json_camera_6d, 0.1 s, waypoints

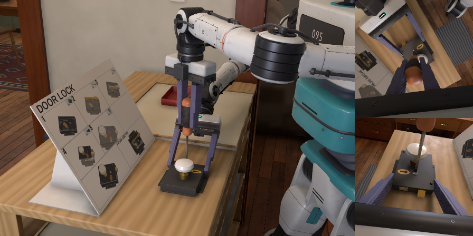R 31 136 1146, -23 84 -49, -96 -13 24, 95. L 28 6 1065, -2 92 40, 74 28 -60, 29. Base. Camera 610, 2 -91 -40
{"right": {"position": [0.031, 0.136, 1.146], "rotation": [-0.138, -0.530, -0.837, -0.963, -0.127, 0.239], "gripper": 0.095}, "left": {"position": [0.028, 0.006, 1.065], "rotation": [0.667, -0.285, 0.689, 0.745, 0.283, -0.604], "gripper": 0.029}, "base": [0.000, 0.000, 0.000]}

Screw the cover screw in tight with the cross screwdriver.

{"right": {"position": [0.031, 0.135, 1.146], "rotation": [-0.142, -0.534, -0.833, -0.959, -0.133, 0.249], "gripper": 0.085}, "left": {"position": [0.029, 0.013, 1.067], "rotation": [0.866, -0.182, 0.466, 0.499, 0.360, -0.788], "gripper": 0.001}, "base": [0.000, 0.000, 0.000]}
